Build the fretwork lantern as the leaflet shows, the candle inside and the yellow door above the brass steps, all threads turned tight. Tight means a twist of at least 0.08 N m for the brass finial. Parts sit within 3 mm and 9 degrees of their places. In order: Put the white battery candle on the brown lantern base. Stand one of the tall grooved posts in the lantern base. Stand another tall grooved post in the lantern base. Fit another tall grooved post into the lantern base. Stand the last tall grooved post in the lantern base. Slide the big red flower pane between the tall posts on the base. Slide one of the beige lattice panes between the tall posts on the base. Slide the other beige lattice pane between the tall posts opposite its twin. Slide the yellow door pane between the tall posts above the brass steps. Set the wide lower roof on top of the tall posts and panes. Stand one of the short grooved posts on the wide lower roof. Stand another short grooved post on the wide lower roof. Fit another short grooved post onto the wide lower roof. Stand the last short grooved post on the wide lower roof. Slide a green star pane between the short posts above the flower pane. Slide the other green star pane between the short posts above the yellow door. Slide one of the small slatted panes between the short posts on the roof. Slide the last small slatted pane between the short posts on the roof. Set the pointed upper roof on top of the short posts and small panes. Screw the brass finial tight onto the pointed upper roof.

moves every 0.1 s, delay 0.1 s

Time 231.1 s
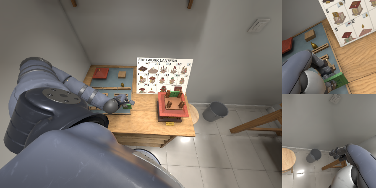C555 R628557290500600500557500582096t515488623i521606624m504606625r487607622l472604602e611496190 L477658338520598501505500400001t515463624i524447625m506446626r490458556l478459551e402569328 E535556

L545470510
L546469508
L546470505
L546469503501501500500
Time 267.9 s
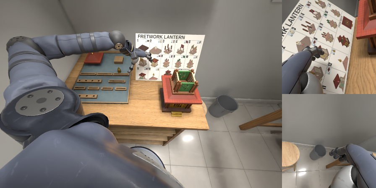C555 R628557290500600500557500582096t515488623i521606624m504606625r487607622l472604602e611496190 L496607374502600500420502441096t515532610i521374611m504373612r488374609l470378587e402553332 E535556

R499500500 L448506516499488500500t500499501i500501500m500501501r500501500
L448508518500487500500t500501500
L449508519500487500500
L450508522500487500500
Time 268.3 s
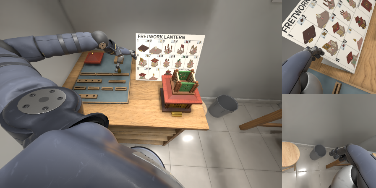C555 R628557290500600500557500582096t515488623i521606624m504606625r487607622l472604602e611496190 L474609381503600500432502427096t515531611i521376611m504374613r488375609l471379588e392549321 E535556

L451508523499487500500
L452508525499487499500
L452508527500487500500
L453508529500486500500e497501497
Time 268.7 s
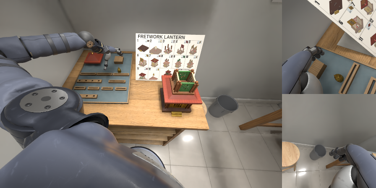C555 R628557290500600500557500582096t515488623i521606624m504606625r487607622l472604602e611496190 L453613392504600499448502415096t515532611i521375611m504374613r488375609l471379588e387545314 E535556

L455508530500486500500e500504501
L456508532500487500500
L457508533500487500500
L458508534500487500500
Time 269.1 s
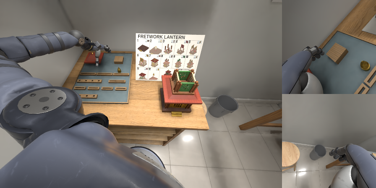C555 R628557290500600500557500582096t515488623i521606624m504606625r487607622l472604602e611496190 L433616405504600500466501406096t515532611i521375611m504374613r488375609l471379588e387546314 E535556

L459507536501487500500
L461507537501487500500
L462508538500487500500
L465511536500488500500
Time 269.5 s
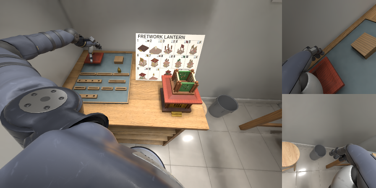C555 R628557290500600500557500582096t515488623i521606624m504606625r487607622l472604602e611496190 L416619420505600501485501401096t515532611i521375611m504374613r488375609l471379588e391549320 E535556

L470514533501490500500
L479516524501493501500
L489518513501496501500
L496514505
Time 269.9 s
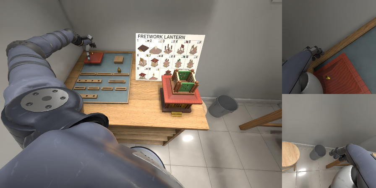C555 R628557290500600500557500582096t515488623i521606624m504606625r487607622l472604602e611496190 L404625432505600501498501400096t515532611i521375611m504374613r488375609l471379588e401556330 E535556

hold
hold
L500499500500500500500
hold
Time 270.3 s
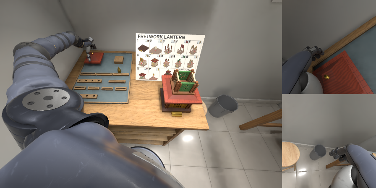C555 R628557290500600500557500582096t515488623i521606624m504606625r487607622l472604602e611496190 L404628433505600502498502400096t515532611i521375611m504374613r488375609l471379588e403558332 E535556

L501500500
L502507500
L503515501
L503520502
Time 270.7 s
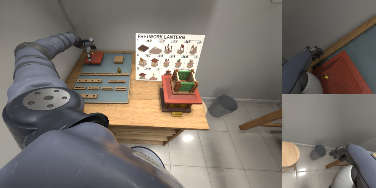C555 R628557290500600500557500582096t515488623i521606624m504606625r487607622l472604602e611496190 L404630433505600502498502400096t515532611i521375611m504374613r488375609l471379588e404558332 E535556

L501520501
L500514500
hold
hold
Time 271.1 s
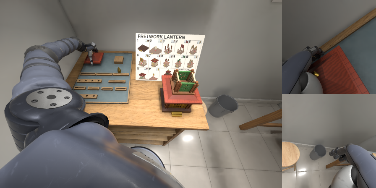C555 R628557290500600500557500582096t515488623i521606624m504606625r487607622l472604602e611496190 L404637434505600502498502400096t515532611i521375611m504374613r488375609l471379588e407562334 E535556

Lt500499501i500501501m500503502r500501501l500501501
Lt500492506i500509508m500511508r500509507l501508508
Lt500488508i500511509m500513509r500511508l501509509
Lt500491506i500510506m500508505r500511508l501510508
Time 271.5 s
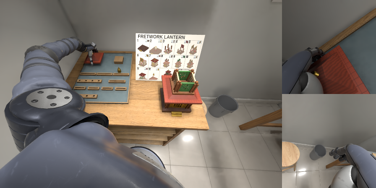C555 R628557290500600500557500582096t515488623i521606624m504606625r487607622l472604602e611496190 L404637434505600502498502400096t515528614i521379616m504381618r488380613l471383593e407563334 E535556

Lt500495502i500503500m500499497r499500500l501503502
Lt500496501i500503500r500501500
Lt500493502i500506502m500502500r500502501l500499500
Lt499491504i500507504m500504503r500501500l500502502
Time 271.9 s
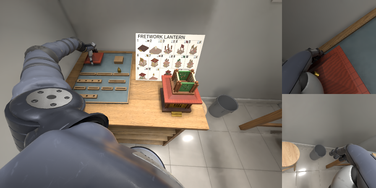C555 R628557290500600500557500582096t515488623i521606624m504606625r487607622l472604602e611496190 L405637434505600502498502400096t516525616i521382616m504382617r487382615l472389597e407562334 E535556

Li500509504m500505503r500503501
Lt498493503
Lt499491503i500510504r501502501
hold
Lt499490503i500511504m500505501r501503501
Lt498490503i500512505m500506501
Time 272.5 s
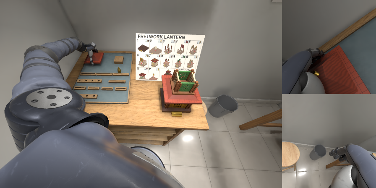C555 R628557290500600500557500582096t515488623i521606624m504606625r487607622l472604602e611496190 L404637434505600502498502400096t516521617i521382616m504382619r488382615l472391599e407562334 E535556

Lt497490504i500513506r500504502
hold
L500498500t498488504i499515506m500507502
L500495500
L500493500t499485505i500515505m500507502r501505502
L500491500
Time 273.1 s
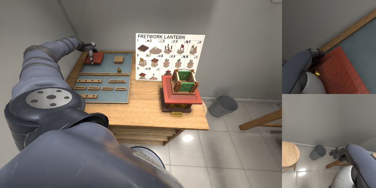C555 R628557290500600500557500582096t515488623i521606624m504606625r487607622l472604602e611496190 L405636434505600502498502400096t515522617i521382617m504383619r488383616l472391599e406562334 E535556

L500493500t499483505i500516506m500508502
L500495500
L500498500t498481506i499517506r500506502
hold
